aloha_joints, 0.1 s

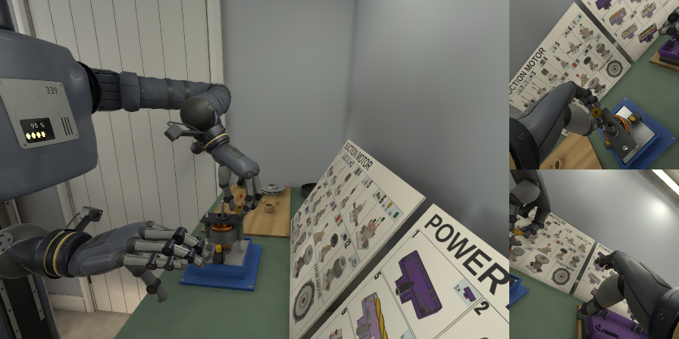R joints -30 12 -23 138 -50 -28 52, 414 -125 126, 76 11 -64, 65 -3 76, 96, tips 15 -12 123, 21 106 124, 4 106 125, -13 107 122, -28 104 102. L joints 86 41 -97 127 46 -73 77, 464 76 143, 0 0 -100, -96 29 0, 17, tips 15 -31 124, 24 -63 125, 6 -63 125, -10 -43 56, -22 -42 51. Torso joints 751. Base. Camera 561 -421 372, -12 95 -28, 99 12 -1
[1.497, 0.718, -1.691, 2.220, 0.795, -1.282, 1.342, 0.18, 0.015, -0.031, 0.124, 0.024, -0.063, 0.125, 0.006, -0.063, 0.125, -0.010, -0.043, 0.056, -0.022, -0.042, 0.051, -0.522, 0.208, -0.394, 2.412, -0.877, -0.494, 0.903, 1.00, 0.015, -0.012, 0.123, 0.021, 0.106, 0.124, 0.004, 0.106, 0.125, -0.013, 0.107, 0.122, -0.028, 0.104, 0.102, 0.751, 0.000, 0.000, 0.000]

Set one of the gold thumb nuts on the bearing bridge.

[1.481, 0.714, -1.701, 2.224, 0.765, -1.286, 1.353, 0.02, 0.017, -0.045, 0.120, 0.022, -0.055, 0.123, 0.006, -0.056, 0.122, -0.011, -0.043, 0.056, -0.022, -0.041, 0.051, -0.522, 0.208, -0.393, 2.412, -0.877, -0.494, 0.903, 1.00, 0.015, -0.012, 0.123, 0.021, 0.106, 0.124, 0.004, 0.106, 0.125, -0.013, 0.107, 0.122, -0.028, 0.104, 0.102, 0.751, 0.000, 0.000, 0.000]
